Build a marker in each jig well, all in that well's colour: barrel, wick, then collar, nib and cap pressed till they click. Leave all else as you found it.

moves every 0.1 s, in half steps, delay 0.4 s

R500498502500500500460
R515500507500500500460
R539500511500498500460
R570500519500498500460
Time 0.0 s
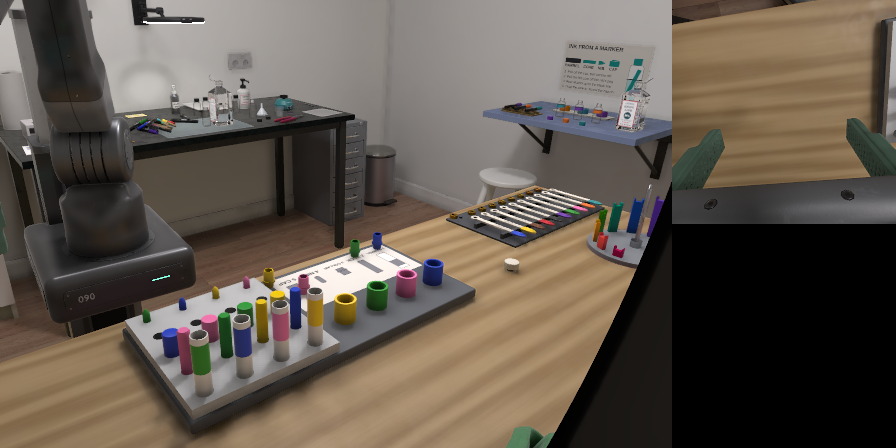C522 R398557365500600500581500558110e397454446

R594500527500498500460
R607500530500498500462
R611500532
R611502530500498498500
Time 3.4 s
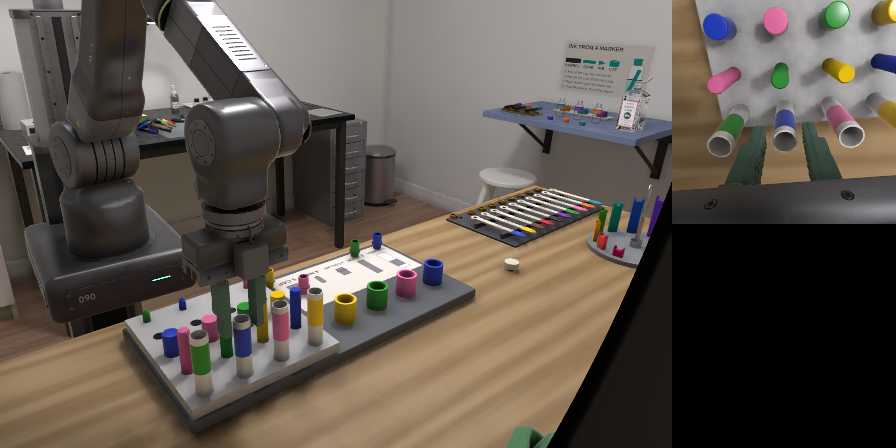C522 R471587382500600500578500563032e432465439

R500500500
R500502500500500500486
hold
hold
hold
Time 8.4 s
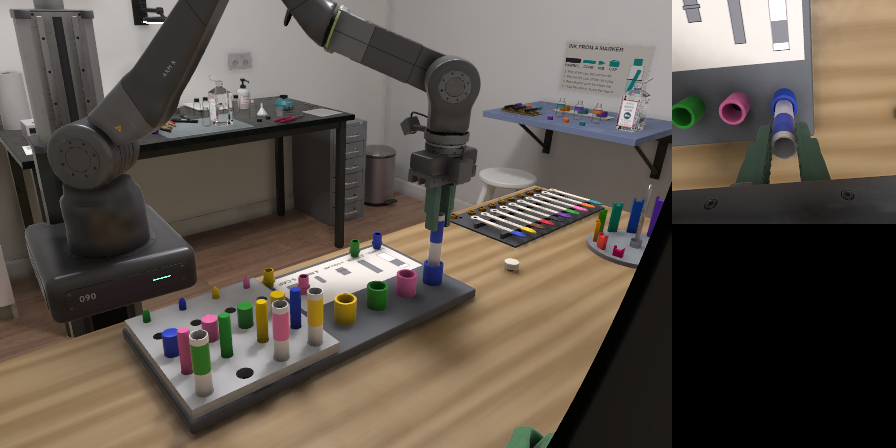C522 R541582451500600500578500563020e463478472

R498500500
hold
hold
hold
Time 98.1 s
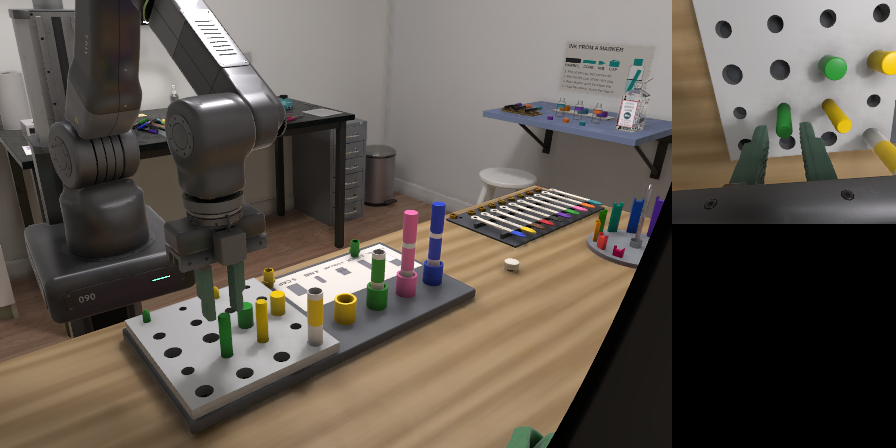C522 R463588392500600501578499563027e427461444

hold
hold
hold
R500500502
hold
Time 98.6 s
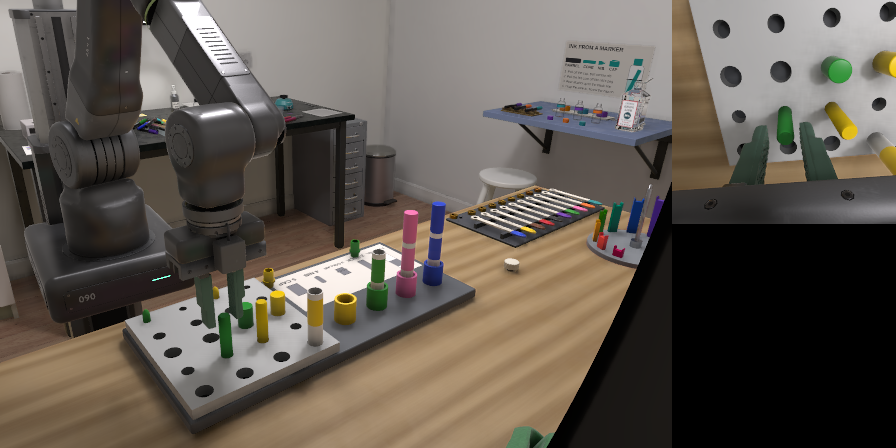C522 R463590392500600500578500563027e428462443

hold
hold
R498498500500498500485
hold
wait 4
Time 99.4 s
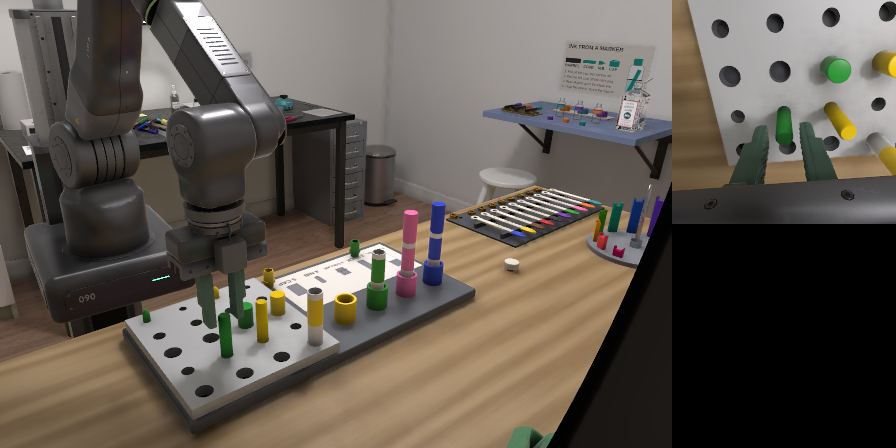C522 R463590392500600500578500563027e429462443

hold
hold
hold
hold
R500476502
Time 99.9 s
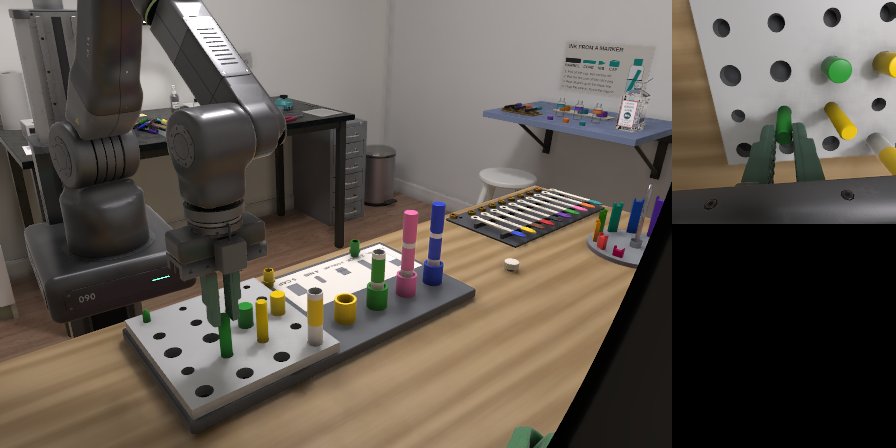C522 R463590392500600500578500563015e429462443

R500450502
R502430506
R509422509
R524424520
R539432531
R556444544
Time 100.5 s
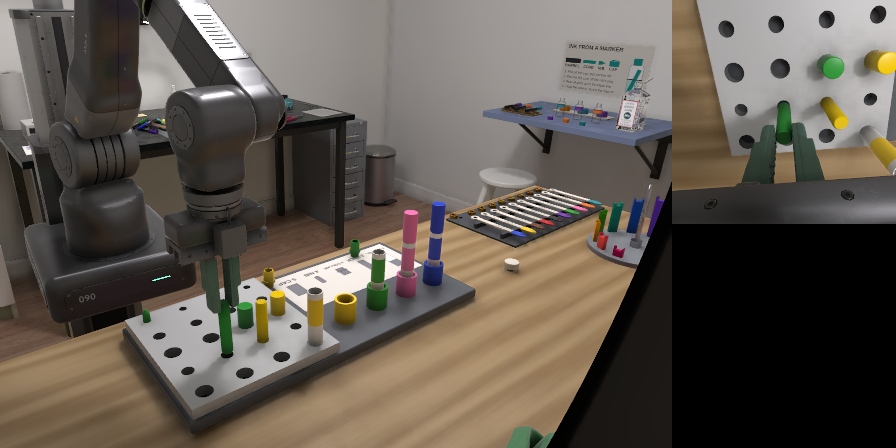C522 R464583392500600500578500563014e426460445

R570454553
R579466562
R581476564
R583484566
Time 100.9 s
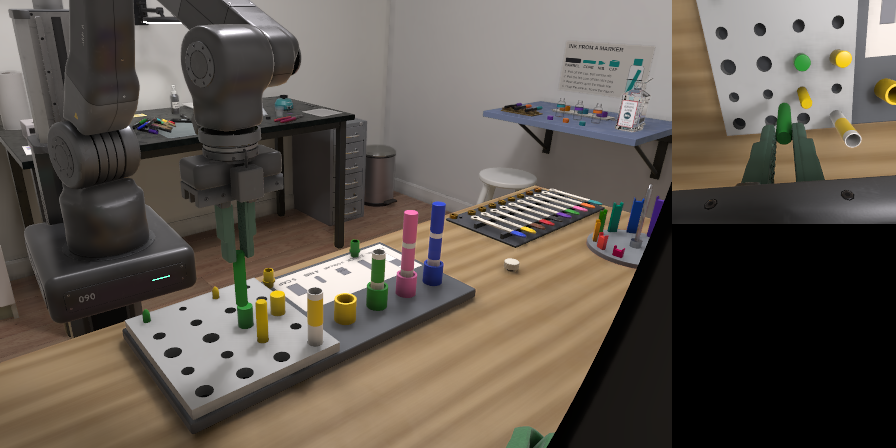C522 R470568397500600500578500563014e420456453

R585486566
R585488566
R583488564
R577494560
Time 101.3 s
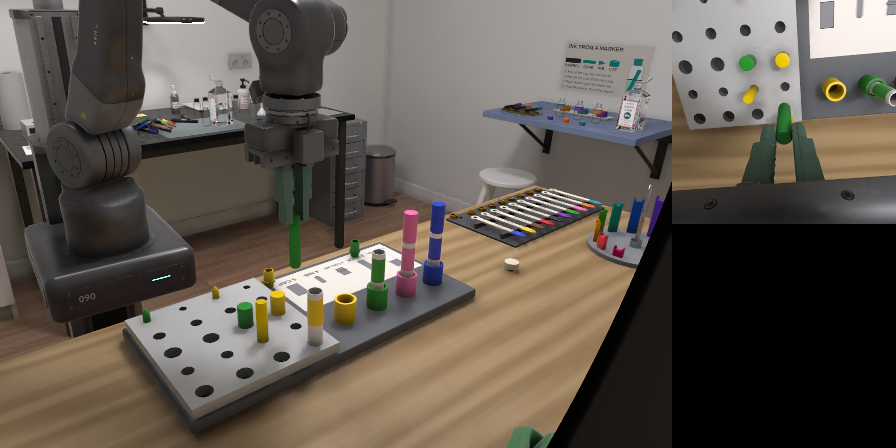C522 R487561410500600500578500563014e423456459

R568504555
R547520538
R526530520
R506522506
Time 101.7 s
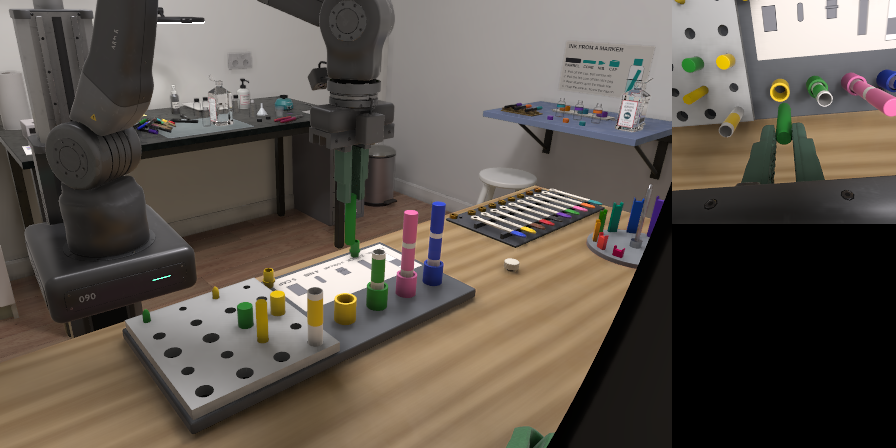C522 R506559424500600500578500563014e432459463

hold
R498498500
hold
R498500500
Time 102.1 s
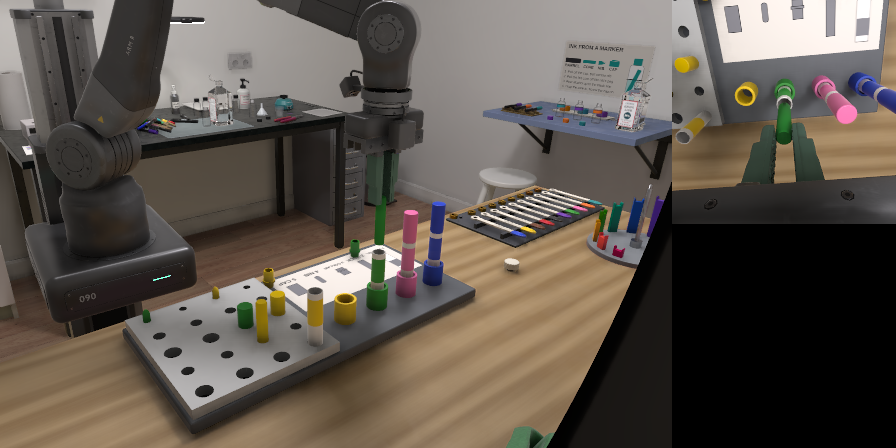C522 R515563431500600500578500563014e440462465

R496504500
R496510498
R496516498
R498522500
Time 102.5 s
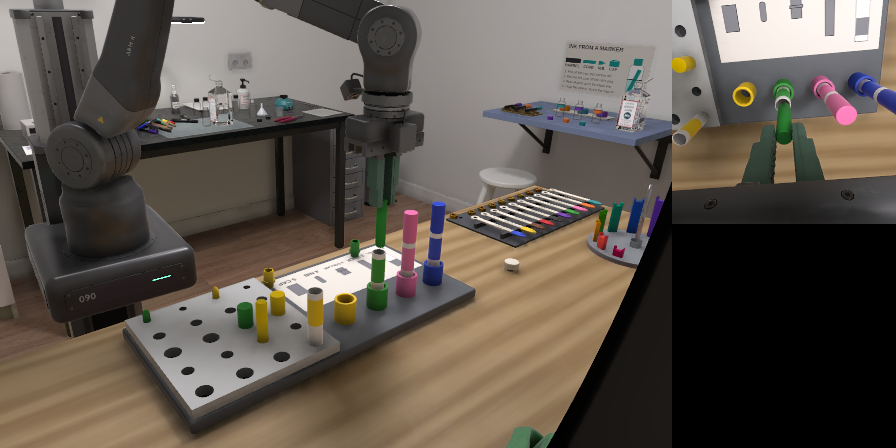C522 R516564431500600500578500563014e441463465

R498536500
R498550500
R496558500
R498556500
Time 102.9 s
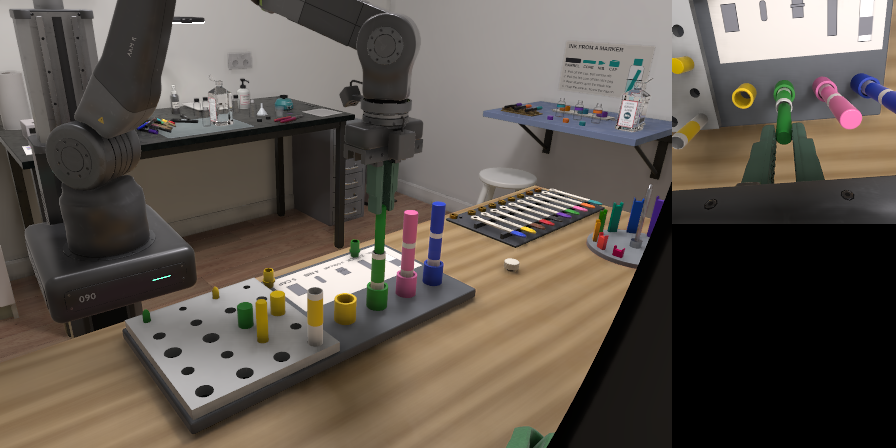C522 R515567430500600500578500563014e441463465

R498540500
R496522500500500500533
R496508500
hold
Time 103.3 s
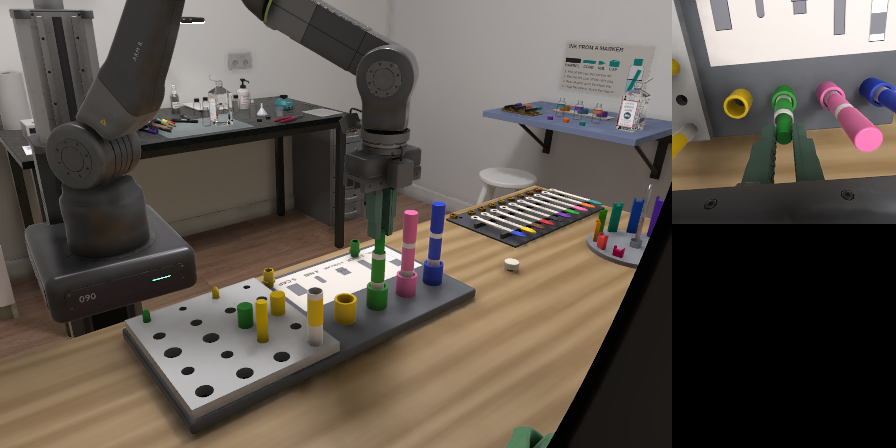C522 R516578430500600500578500563014e446466463

hold
hold
hold
hold
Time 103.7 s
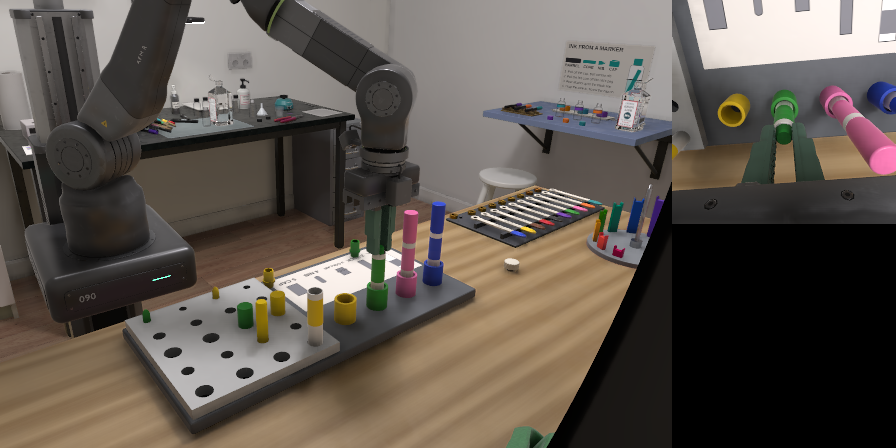C522 R515583430500600500578500563019e449468463

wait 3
R496496498
hold
R496498500
hold
hold
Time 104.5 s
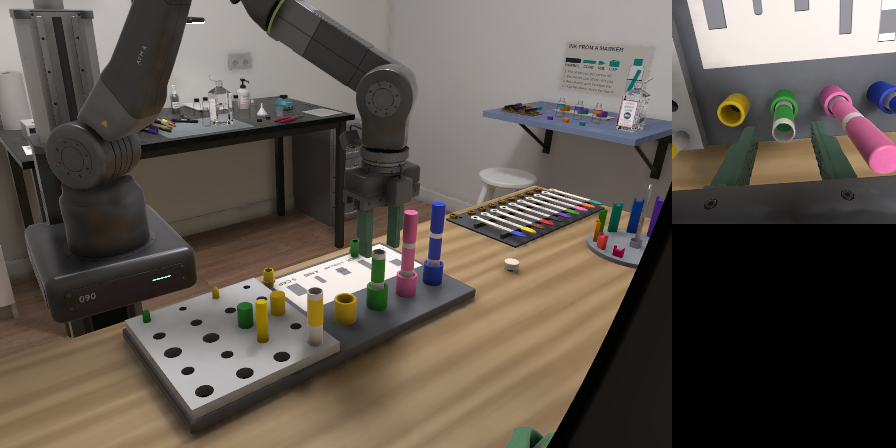C522 R516583430500600500578500563047e449468463

R494480506500500500481
R493464519
R489470545
R485492571
R481516590
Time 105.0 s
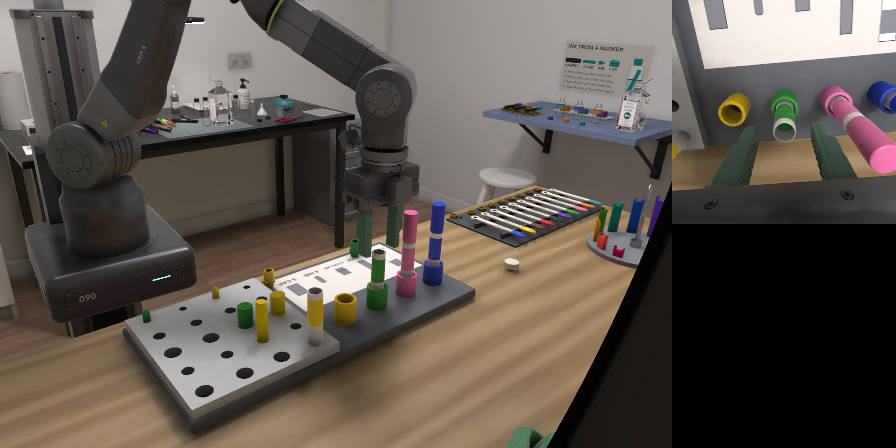C522 R515582430500600500578500563047e449468463

R480532598
R480540602
R480542600
R479542594
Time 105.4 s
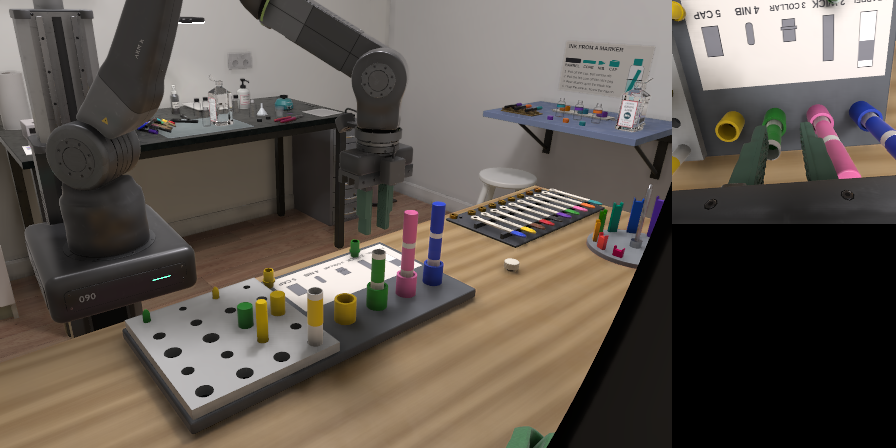C522 R513578442500600500578500563028e444465468

R483542586
R489540559
R493536533
R495522512
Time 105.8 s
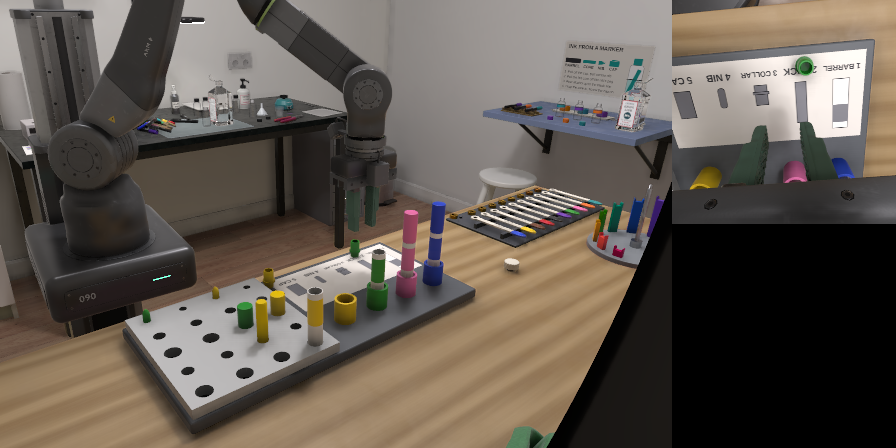C522 R510586461500600500578500563028e444464477

hold
hold
hold
hold
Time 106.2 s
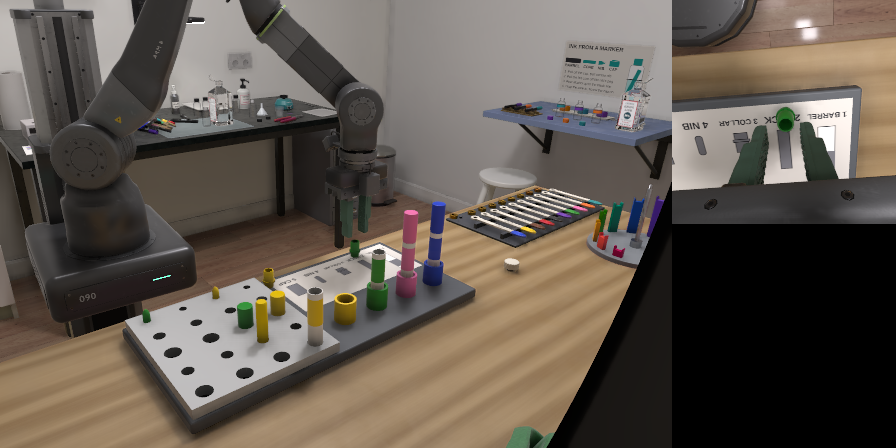C522 R508595474500600500578500563028e448466484

hold
R500500498
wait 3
R500514500
R500530500
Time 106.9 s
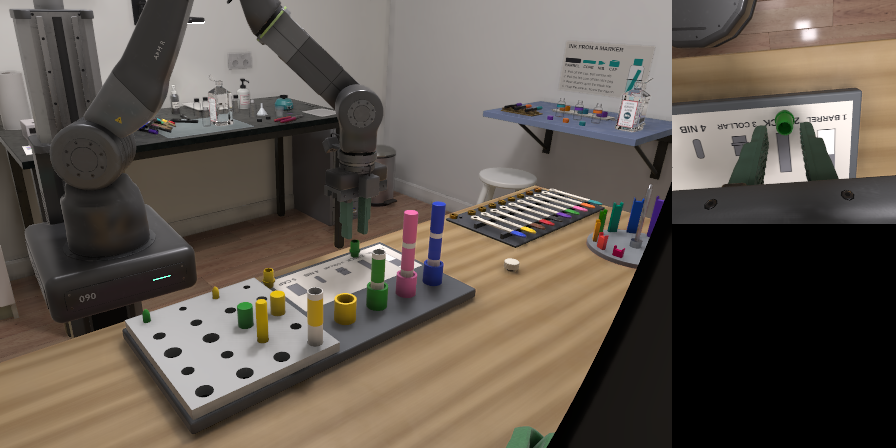C522 R507596475500600500578500563028e448467484

R498532500
R498522500
R498510500
hold
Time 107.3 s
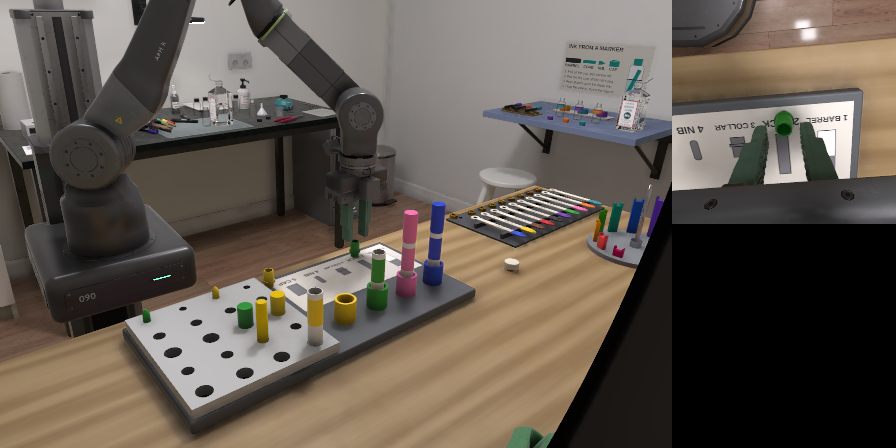C522 R508598475500600500578500563028e449467484

R498500498
R498500498500500500480
hold
R498498500
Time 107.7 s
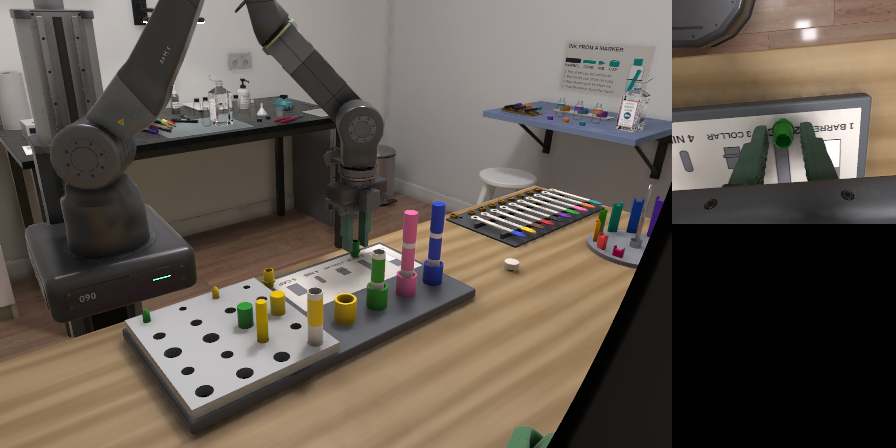C522 R508602475500600500578500563028e453470484

hold
hold
hold
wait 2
R499474492
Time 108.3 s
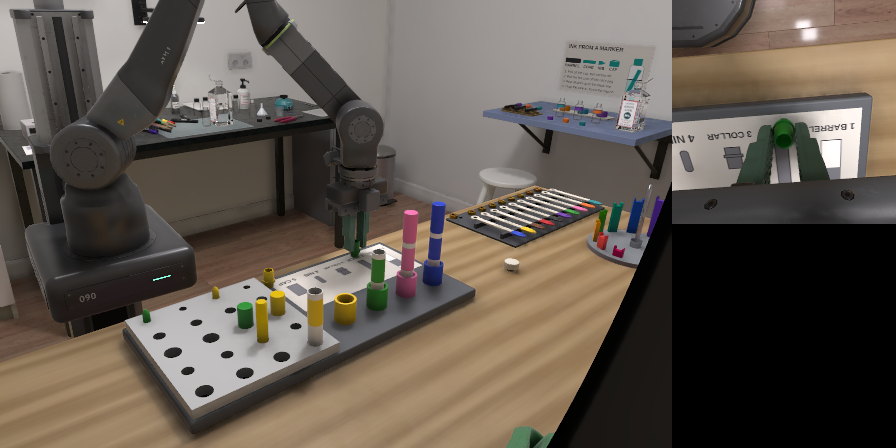C522 R508602475500600500578500563019e453470484

R502448480
R506434451
R512432423
R515436407
R515440403
R516442400
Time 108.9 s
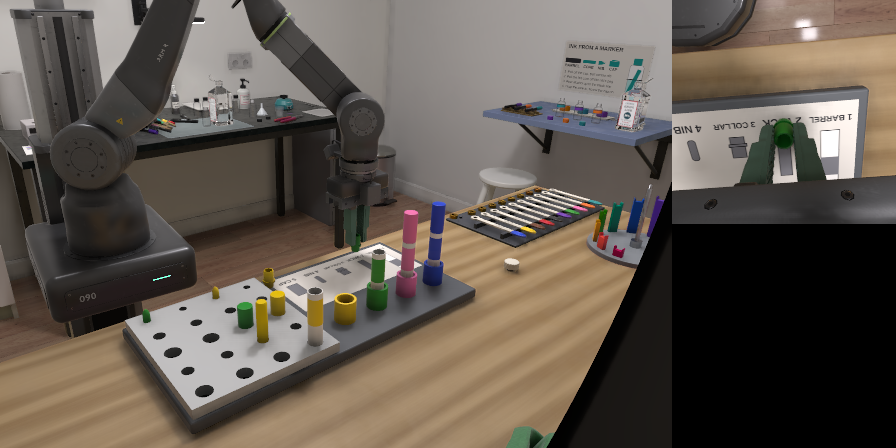C522 R508597473500600500578500563016e450467483

R517444402
R515452409
R512466421
R508494443
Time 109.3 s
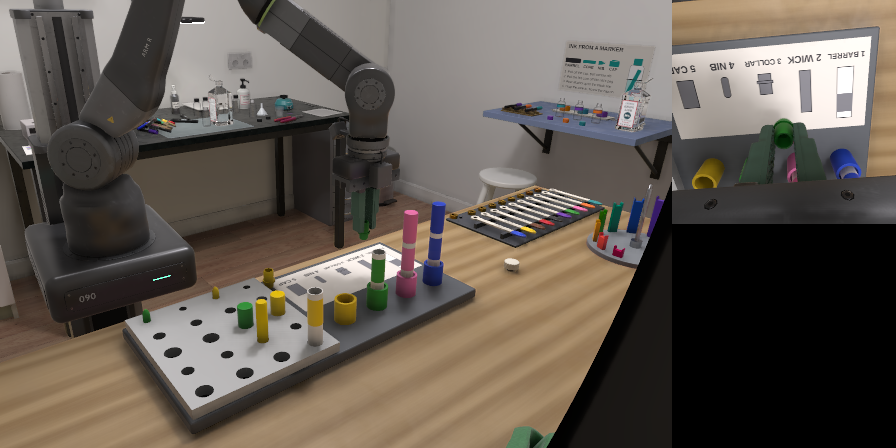C522 R511583454500600501578500563016e444464474

R503518466
R499518486
hold
hold
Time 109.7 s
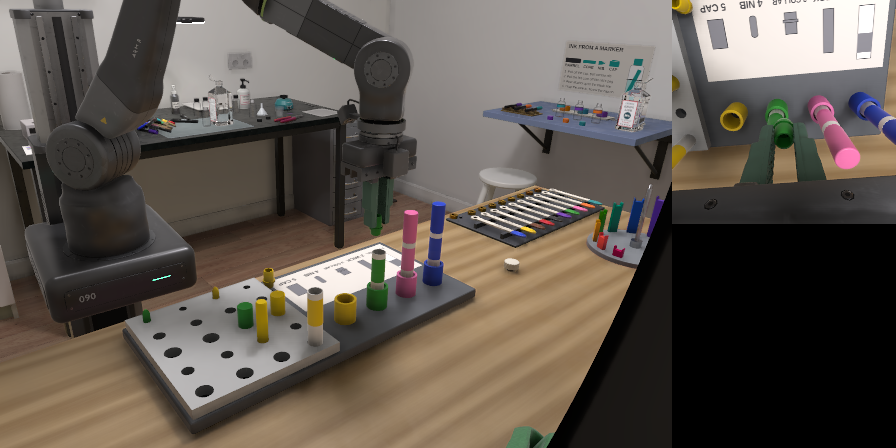C522 R514574437500600501578500563016e444464466

R498498500
hold
R498504500
R498510500
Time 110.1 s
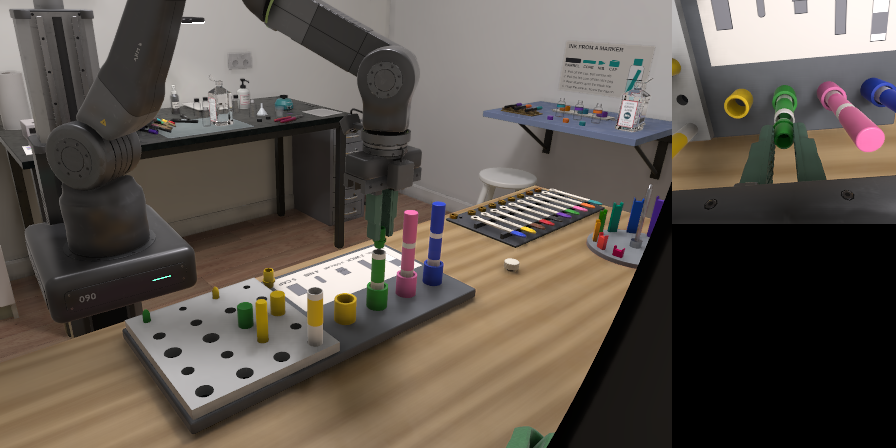C522 R515576430499600500578500563016e446466463

R498516500
R498516500
R496520500
R496524500
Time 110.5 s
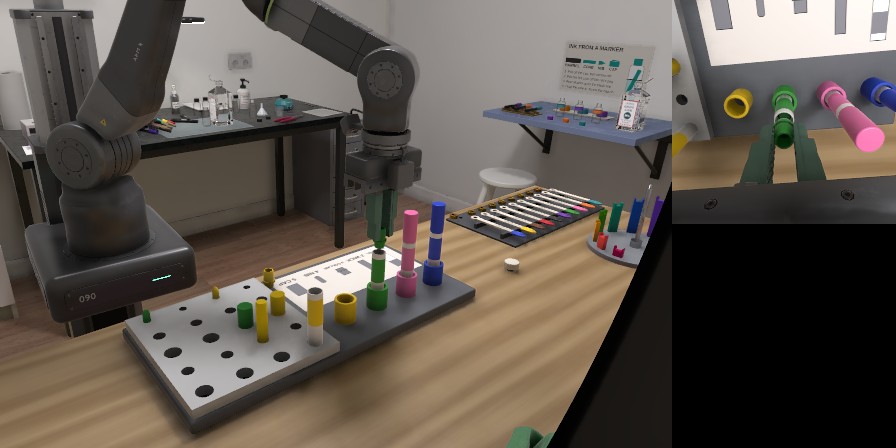C522 R516577430500600500578500563016e446466463

R498522500
R496526500
R496528500500502500500
hold
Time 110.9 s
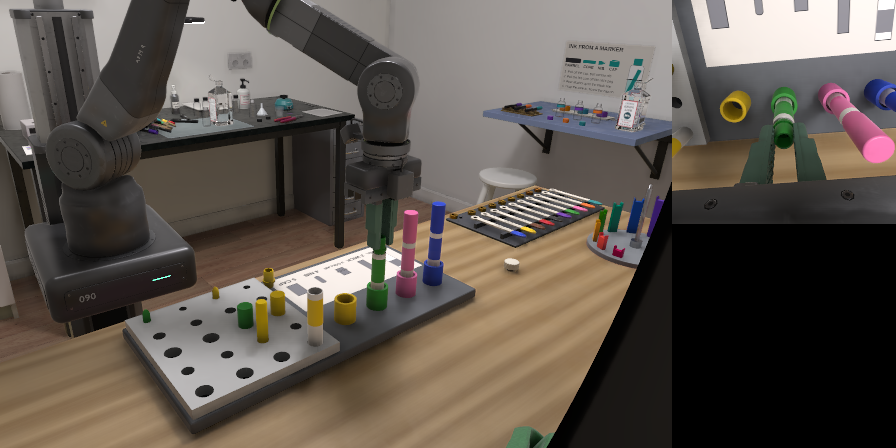C522 R516581430500600500578500563016e448468463

hold
R498512500
R498500500500500502533
R498498500
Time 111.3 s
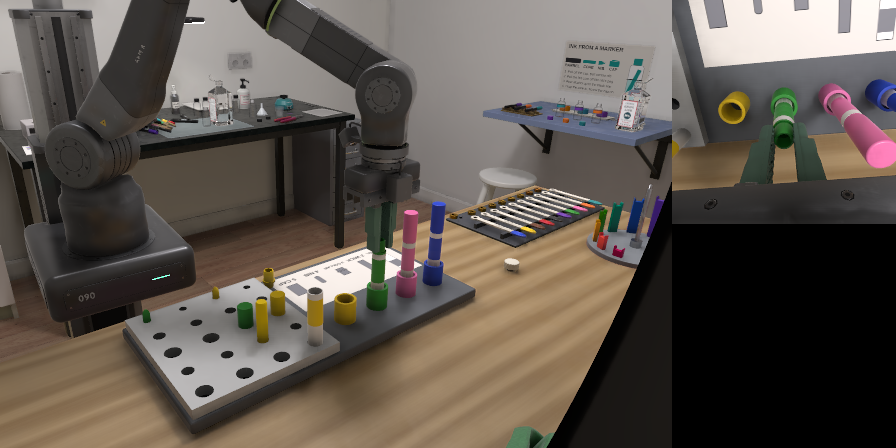C522 R516581430500600500578500563016e449468463

R498498500
hold
hold
hold
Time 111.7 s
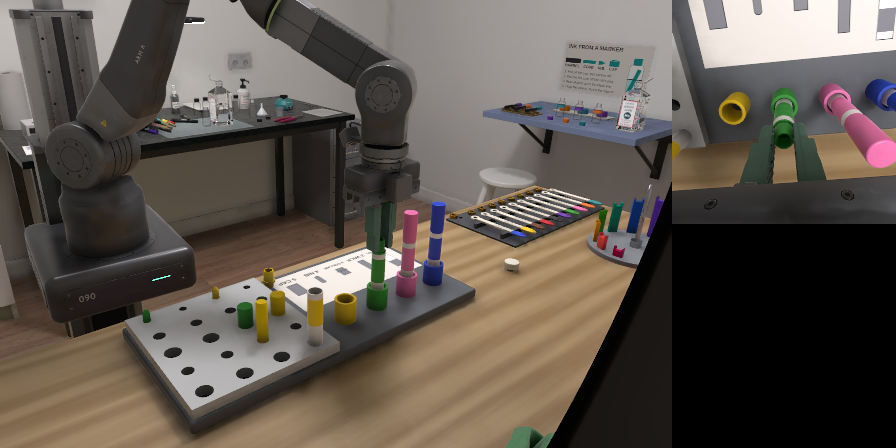C522 R516581430500600500578500563016e448468463

hold
hold
hold
hold
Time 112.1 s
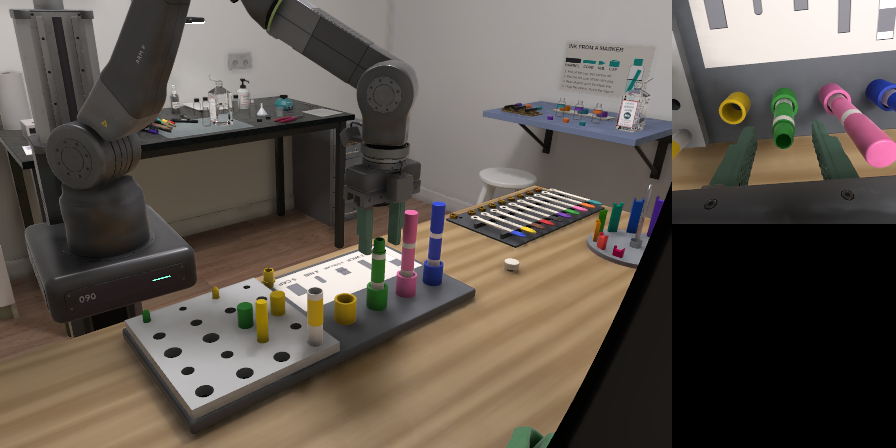C522 R516581430500600500578500563049e448468463

R496498500
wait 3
R494476500
R490452499500500500473
R471444494
R451454490
R427474484
R406494479
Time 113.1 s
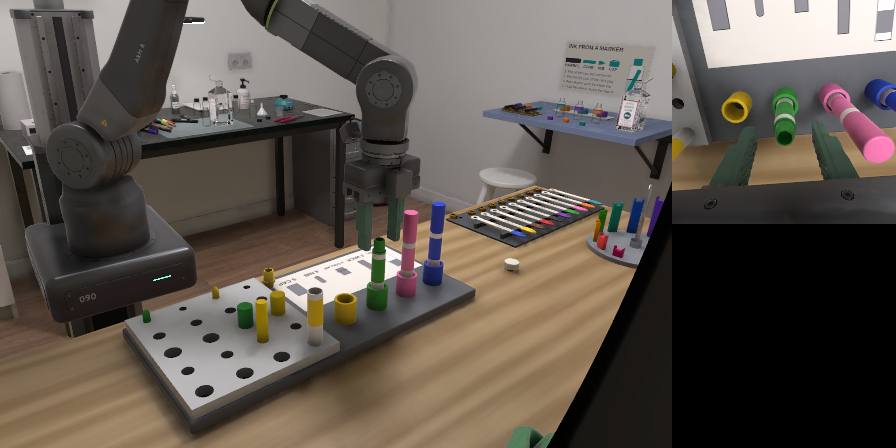C522 R515578430500600500578500563049e447467463

R396510476
R392520476
R392524476
R392524476
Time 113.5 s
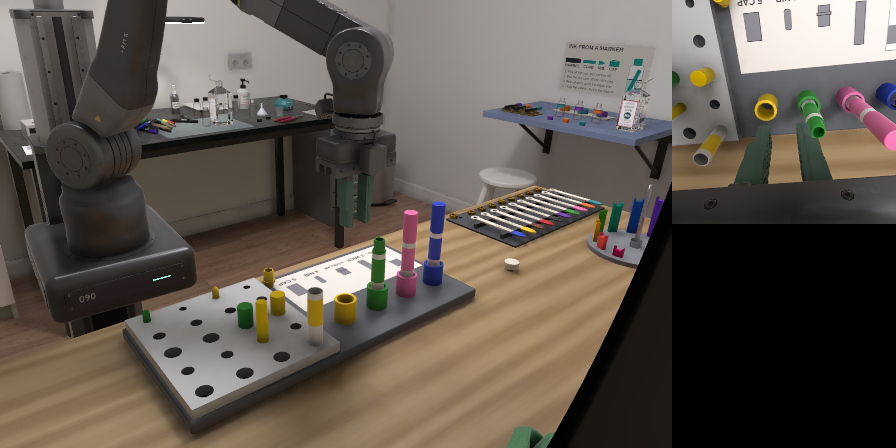C522 R503570427500600500578500563022e437461464

R392524476
R392524476
R392524476
R394524476
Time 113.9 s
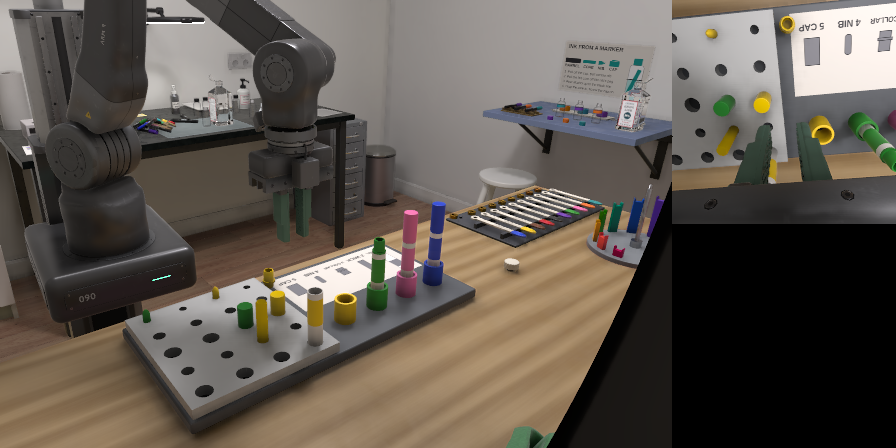C522 R480575422500600500578500563022e425456463

R394524476
R396528476
R404538477
R418548480
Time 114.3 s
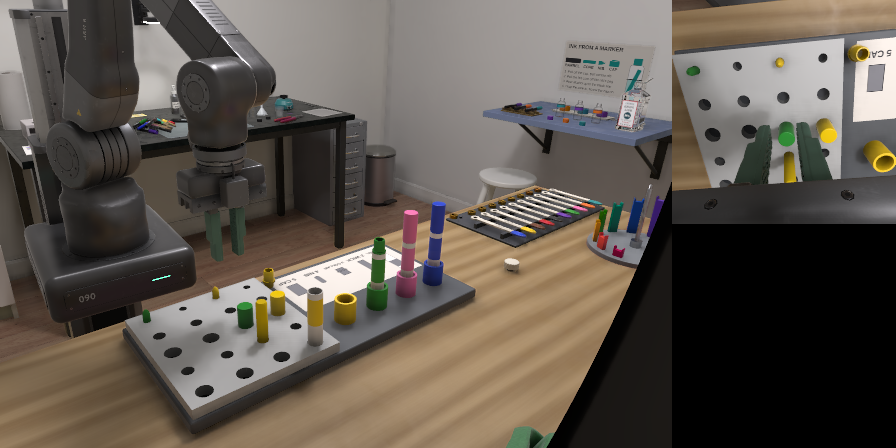C522 R460580418500600500578500563022e415453462

R445562486
R469568492
R488558497
R496540500
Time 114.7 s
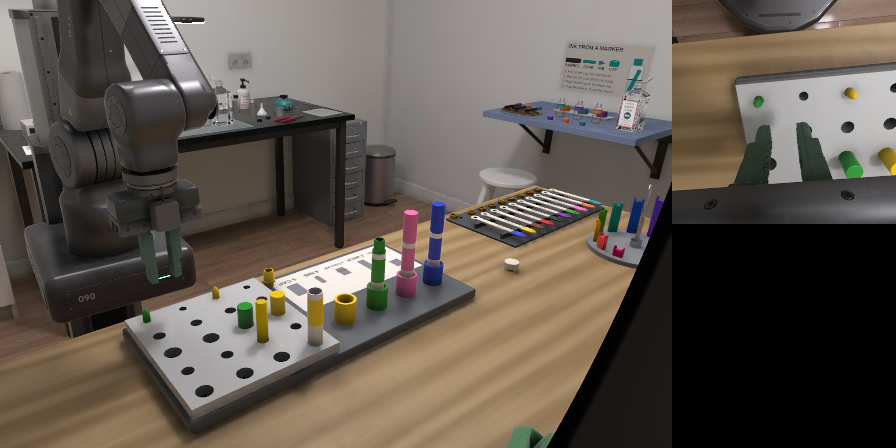C522 R438586413500600500578500563022e410453459

R498520502
hold
hold
hold
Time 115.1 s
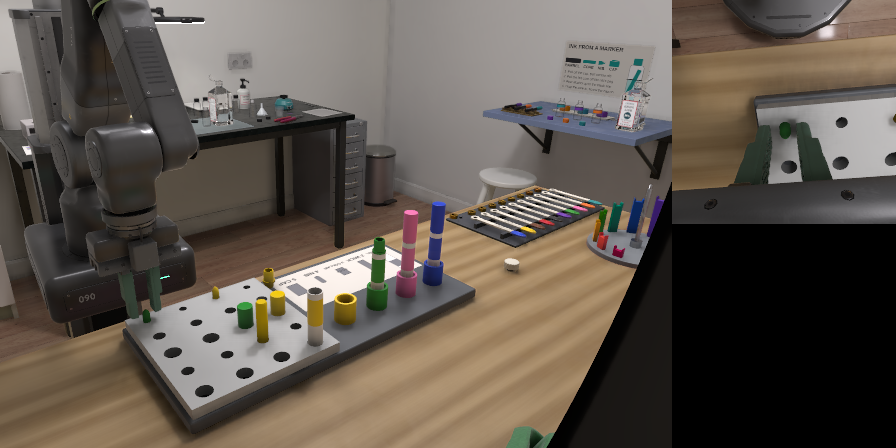C522 R430600411500600500578500563022e417457448

hold
R500500500
R502500500
hold
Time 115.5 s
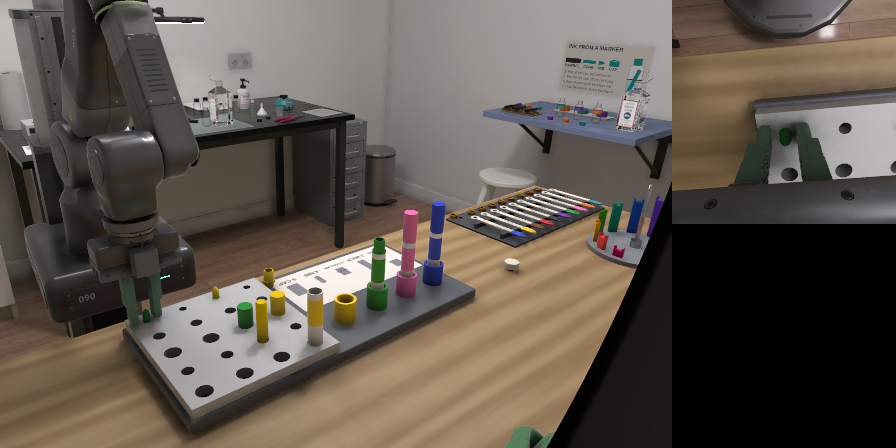C522 R430602411500600500578500563022e420458446

hold
hold
R500500502500500500478
hold
hold
R498498500
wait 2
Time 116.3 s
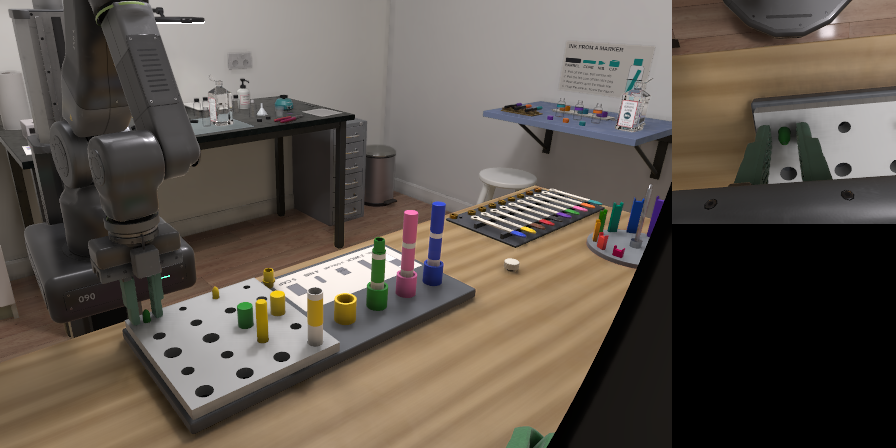C522 R430602411500600500578500563022e420458445

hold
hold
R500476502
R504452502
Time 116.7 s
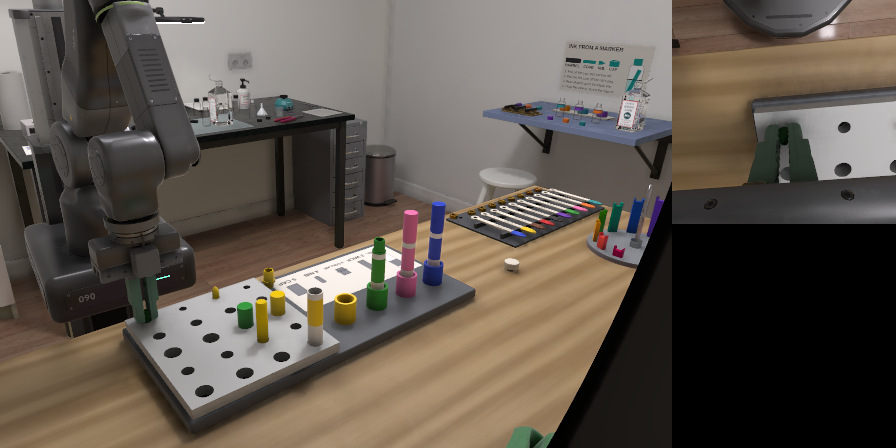C522 R430602411500600500578500563007e420458446

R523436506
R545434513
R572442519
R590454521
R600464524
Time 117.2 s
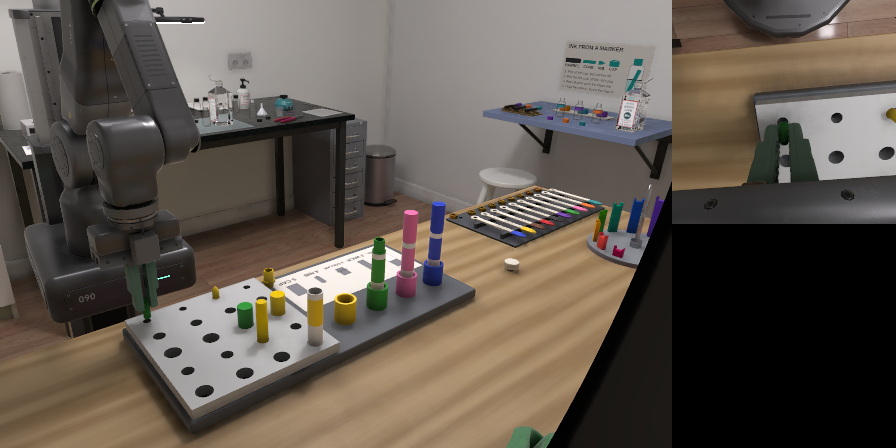C522 R431595411500600500578500563009e416456450

R604468524
R604470524
R604470524
R604470526
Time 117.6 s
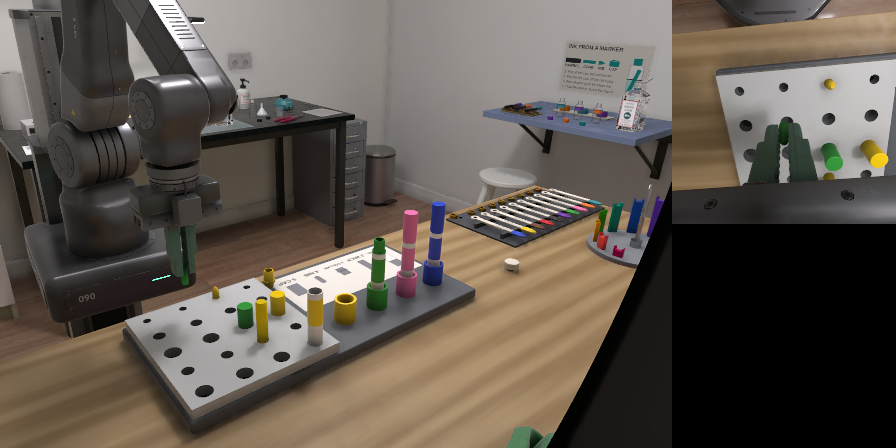C522 R448584415499600500578501563007e412453460

R604470526
R602470524
R602468524
R602468524
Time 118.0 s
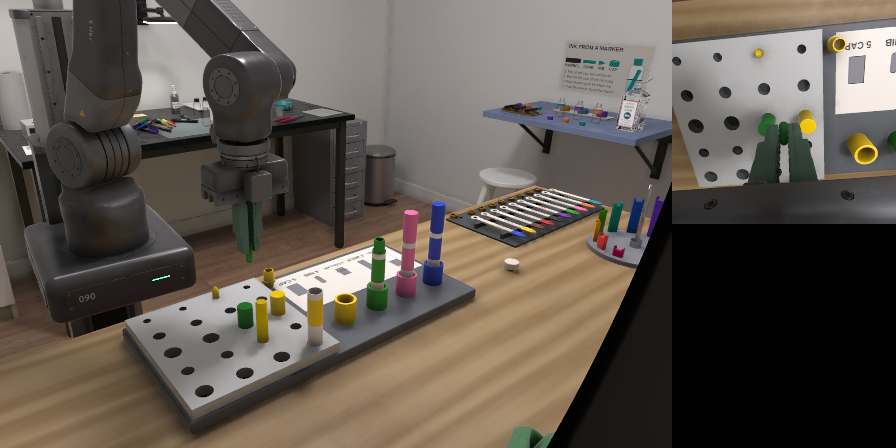C522 R470577420499600500578501563007e418454463

R602472524
R594478523
R582488520
R555508514
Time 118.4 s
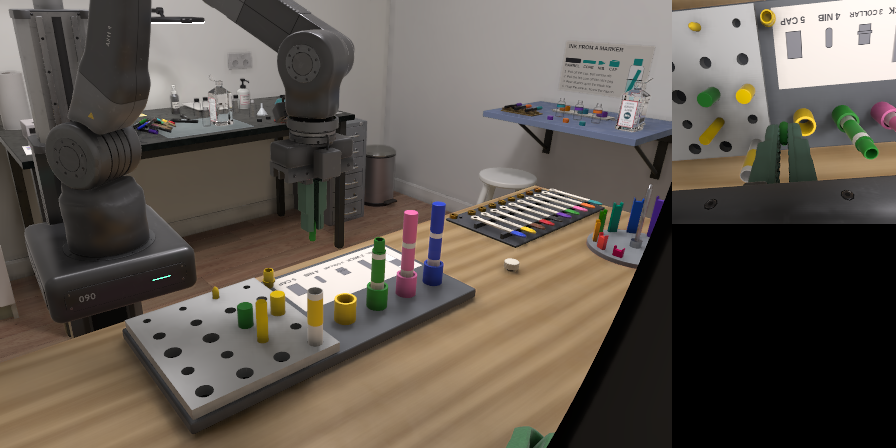C522 R490571425499600500578501563007e428457464

R531526508
R510520503
R502506500
hold
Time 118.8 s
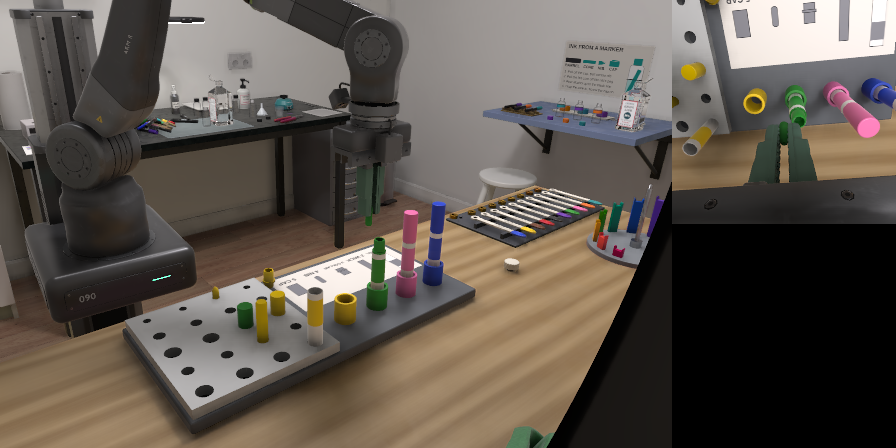C522 R511567430499600500578501563007e439462465

hold
hold
hold
R494498500
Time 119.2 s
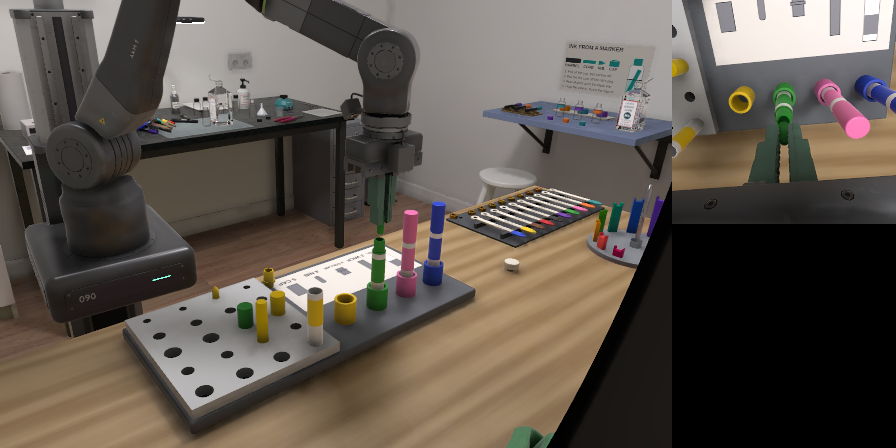C522 R516571430500600500578500563007e444464464

hold
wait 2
R496504500
R496512500
R498516500
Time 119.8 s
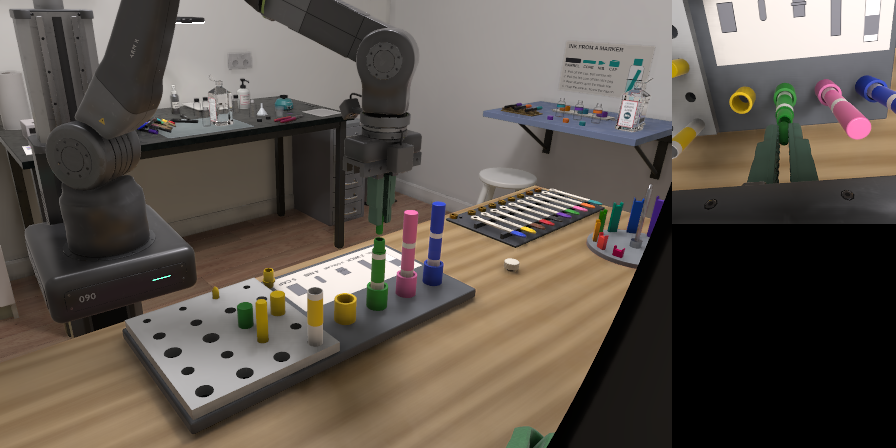C522 R515571430500600500578500563008e443464464

R498516500
R498516502
R496516500
R496518500
R496520500
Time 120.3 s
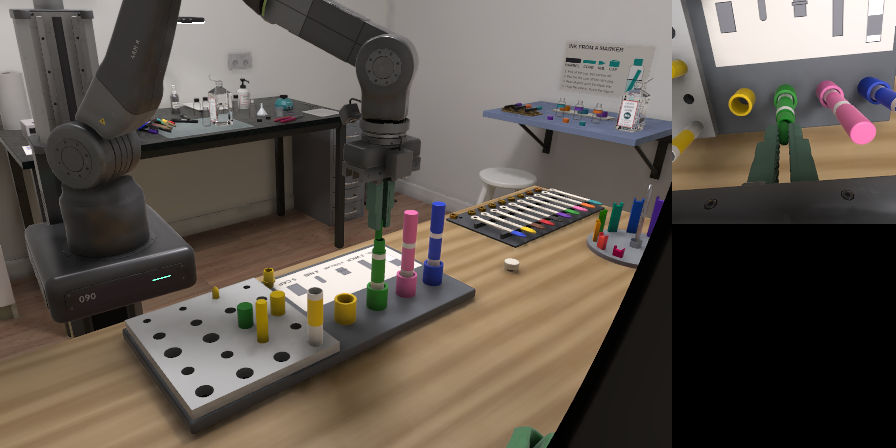C522 R515573430499600500578500563008e444465464

R496516500
hold
hold
R496506500
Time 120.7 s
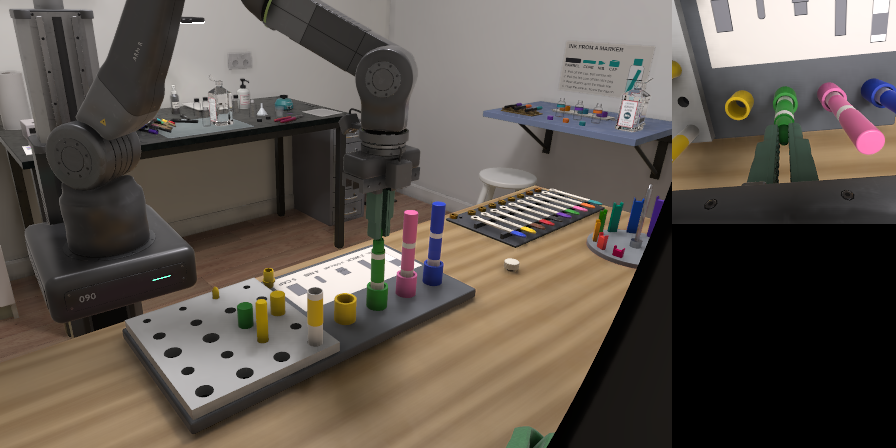C522 R515577430500600500578500563008e446466464

R496498500500500502534
hold
R496498500500500500500
hold
hold
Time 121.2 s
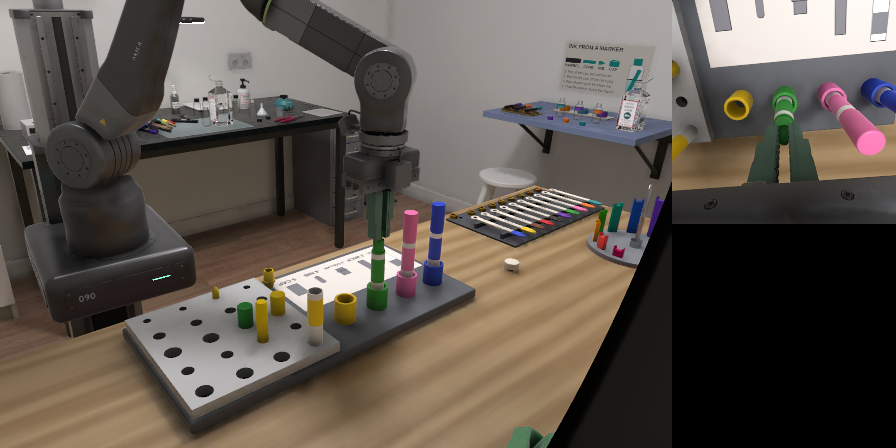C522 R515577431500600500578500563008e446466464

hold
hold
hold
R496474500
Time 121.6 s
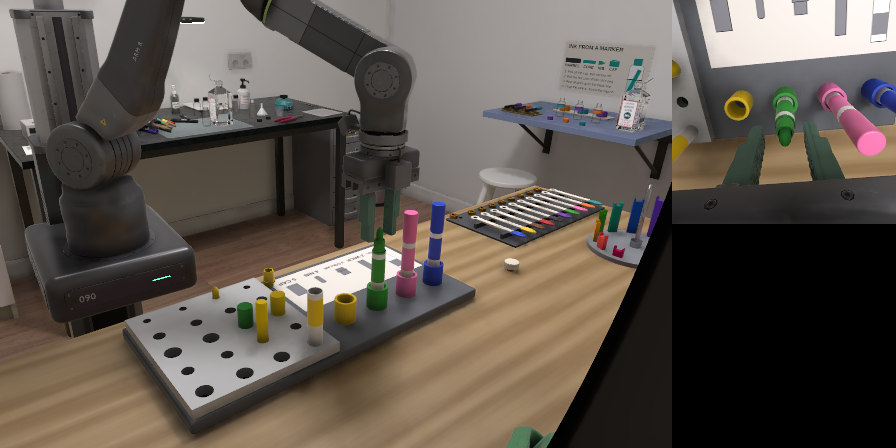C522 R515577431500600500578500563042e446466464

R492452499500500500491
R475444490
R456454481
R432472471
R413492465
